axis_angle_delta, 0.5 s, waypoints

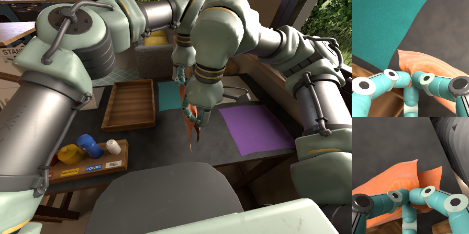R 342 -124 178, 2 2 -100, -49 87 1, 1, tips 0 -8 144, 7 3 143, -9 4 144. L 546 -126 179, 5 -1 -100, -51 -86 -2, 2, tips 0 10 144, 7 -4 144, -8 -4 144. Base. Head -10 48. Camera 103 -16 477, 65 -11 -75, -17 -98 0

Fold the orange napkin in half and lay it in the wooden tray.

right position: 4.4 5.4 1.3; rotation: 0.80 -0.60 -0.06 6.0; gripper: 0.0; thumb: 0.0 0.3 -0.1; index: -0.5 -0.2 -0.3; middle: 0.8 -0.4 -0.4
left position: 4.4 5.4 1.2; rotation: -0.17 -0.99 -0.01 8.2; gripper: 0.0; thumb: 0.0 -0.4 -0.2; index: -0.6 0.3 -0.3; middle: 0.6 0.3 -0.3
base: 0.0 0.0 0.0
head: -0.1 0.0
